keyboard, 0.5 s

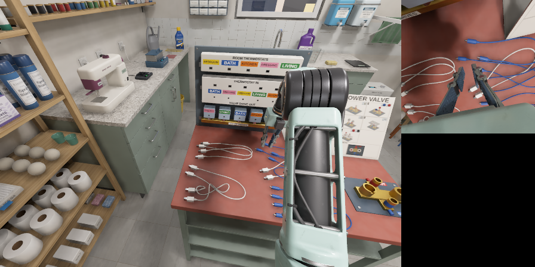R 318 554 591, -3 100 4, 99 3 -13, 23. Base. Camera 637, 0 64 77, 100 0 0

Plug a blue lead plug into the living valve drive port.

> a54 f18 w7 k2 e4 l2
